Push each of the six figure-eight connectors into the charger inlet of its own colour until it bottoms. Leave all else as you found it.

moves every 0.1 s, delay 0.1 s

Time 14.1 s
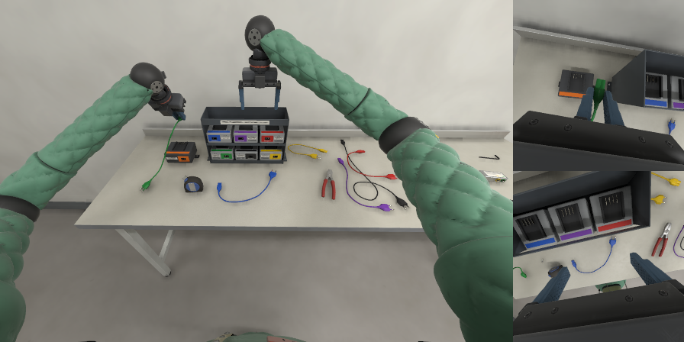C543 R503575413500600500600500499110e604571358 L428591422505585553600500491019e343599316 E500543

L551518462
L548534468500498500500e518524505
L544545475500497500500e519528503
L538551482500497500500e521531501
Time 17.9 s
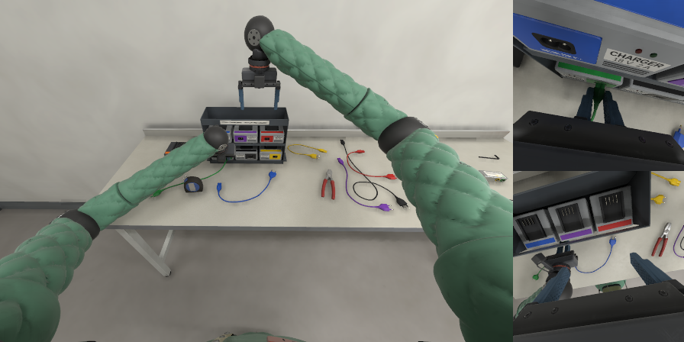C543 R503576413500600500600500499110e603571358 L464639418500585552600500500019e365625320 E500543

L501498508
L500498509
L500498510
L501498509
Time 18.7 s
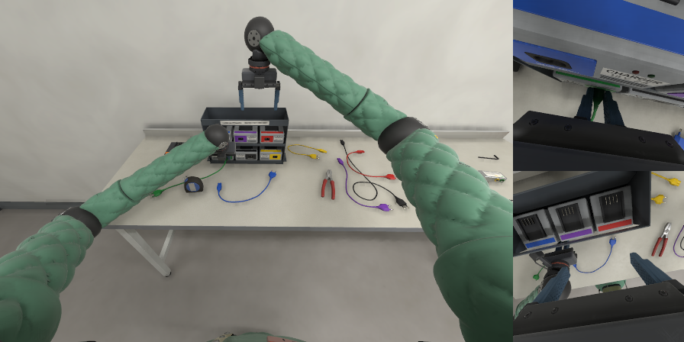C543 R504576414500600501600500495110e606570358 L465639420500586551600500499019e366624322 E500543

R543505515506522499500e542462487 L501498499
R549506517508526498486e543457484 L501496497
R551507518508529498500e539460482 L500485491e502504501
R551509518508529498490e530477485 L497472484e495492501
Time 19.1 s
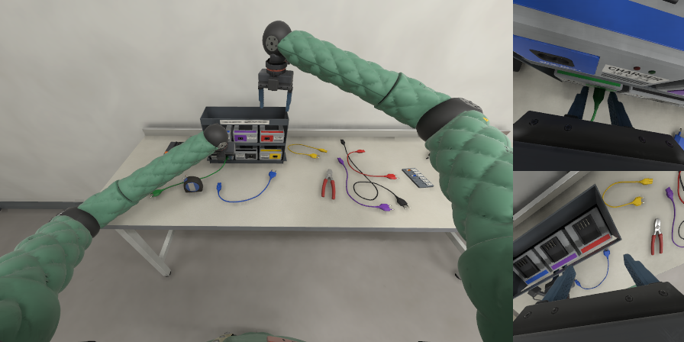C543 R522579421505599510592499460088e624552350 L464636418500585552600500499036e364624321 E500543

R552511519507529496500e523494487 L490460474e486484497
R550514517506528495488e515505491 L483458466e480483493
R550517518506529495500e512508493 L478459460e476486489
R550519517506529494487e509509494 L474460459e473485486
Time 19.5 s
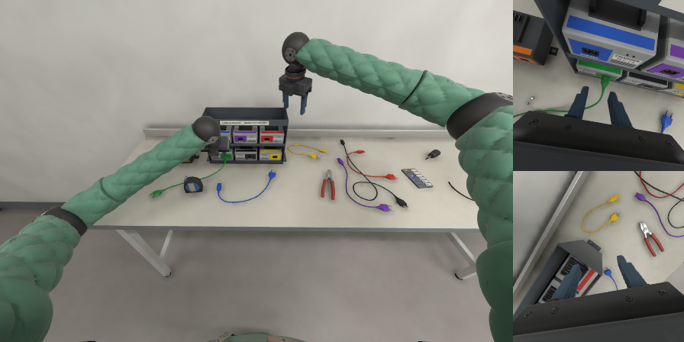C543 R544586429516598514567500426066e634551344 L457621405500585553600500499036e355618317 E500543

R547522516505529493500e504510497 L473463458e472484483
R546525516504529493488e500512500 L471465457
R543529516503529492500 L471466457
R539532515503528492493e492499506 L472467457
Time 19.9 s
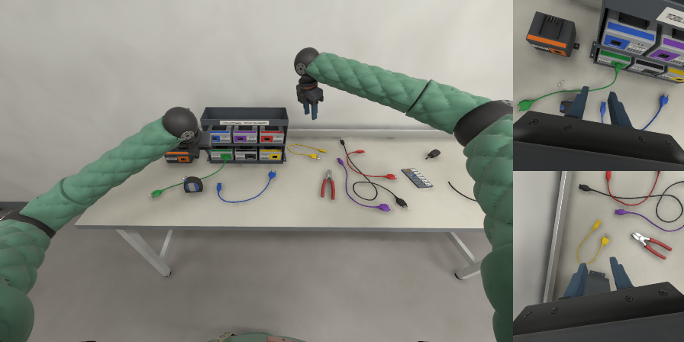C543 R563597437531594509530500405041e636555343 L446606388500585553600500499036e342610309 E500543

R535535513502528492500e488497508 L477472463
R535536513501529492500 L481476469
R531542513500529492500 L490485482
R529545513499528492500
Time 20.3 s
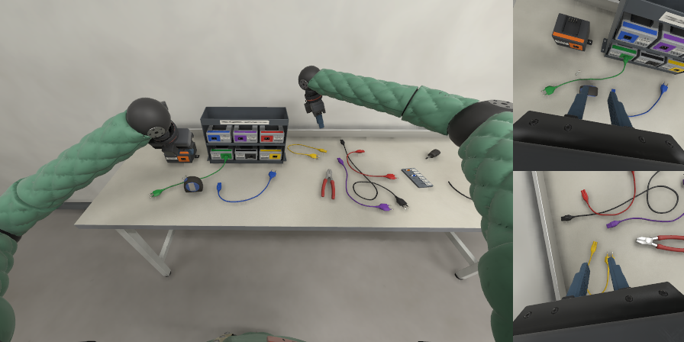C543 R578613443543590495489500401034e633557346 L438597376500585553600500499036e334604303 E500543

R527549512499527492500e469527517
R523548510499524493500e469526515
R516538505499517495500
R509526502499509498500
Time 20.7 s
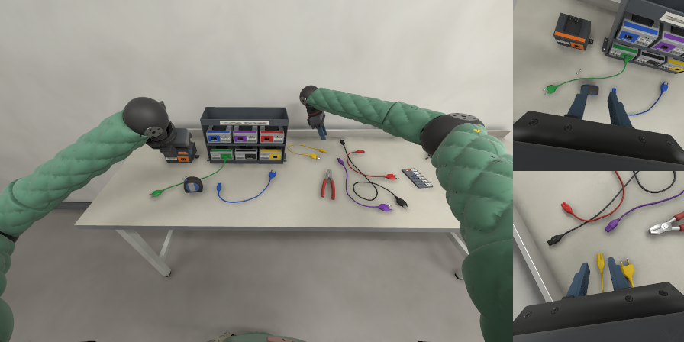C543 R587633447547585477456500410034e624567349 L438597376500585552600500499036e334604302 E500543

R503514500500503499500
R501509499
R500504499500500500500
hold
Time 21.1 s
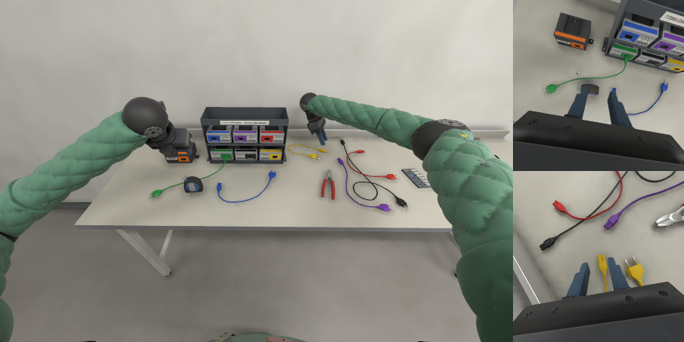C543 R588637447547585475453500412034e622570350 L438597376500585552600500499036e334604302 E500543

hold
hold
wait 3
R501497498
hold
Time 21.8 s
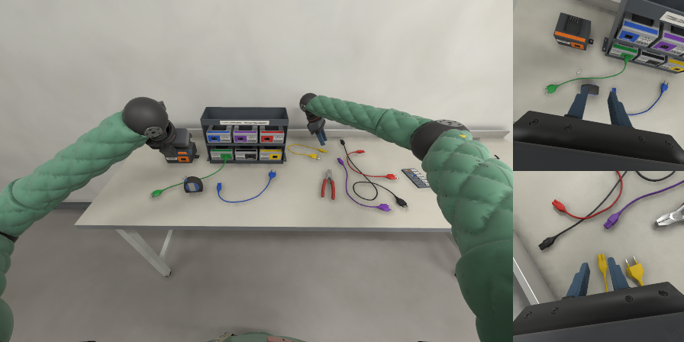C543 R588637447547585475453500412034e622570350 L438597376500585552600500499036e334604302 E500543

hold
R501499498
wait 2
R500506498
R498515497501501500500
